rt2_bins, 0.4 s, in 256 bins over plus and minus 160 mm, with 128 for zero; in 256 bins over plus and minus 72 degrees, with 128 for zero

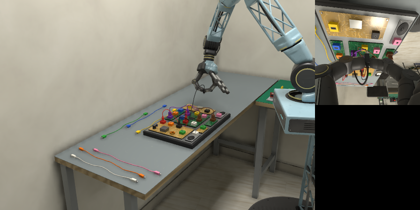R 523 -277 149, 10 39 -92, -94 34 4, 5, tips 0 -16 157, 30 127 155, 0 12 159, -30 127 155. Base. Camera 443 1474 739, 18 -92 -36, -98 -19 -3

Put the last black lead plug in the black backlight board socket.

0 114 145 91 134 127 118 255 128 128 128 128 128 128 128 128 128 128 128 128 128 128 128
